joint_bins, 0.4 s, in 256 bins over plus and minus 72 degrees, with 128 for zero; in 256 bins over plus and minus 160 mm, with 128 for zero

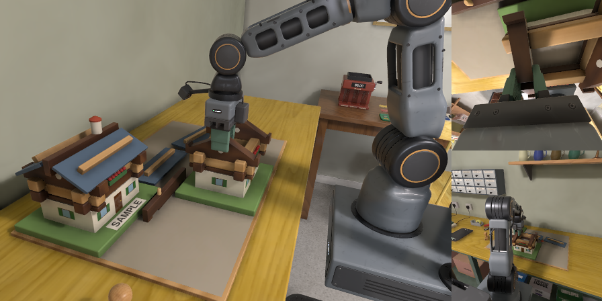R joints -16 9 108 0 63 16, 445 112 1001, 1 0 -100, 0 -100 0, 23. Torso joints 439. Base. Camera 254 710 1289, 26 -86 -44, -95 -32 6

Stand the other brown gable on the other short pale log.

128 128 128 128 128 128 98 128 128 128 128
